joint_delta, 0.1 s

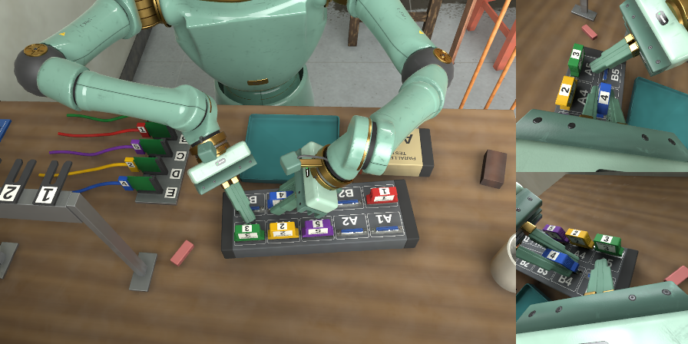R joints 130 28 -104 106 -143 59 53, 687 -26 57, 70 38 -60, 48 -88 0, 0. L joints 106 23 -60 70 -107 99 -76, 673 31 67, -3 -66 -75, -100 3 1, 14. Torso joints 79. Camera 1034 50 724, -55 -7 -83, 4 99 -11

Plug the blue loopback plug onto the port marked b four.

R496496497494505499497501 L500500500502500500502486
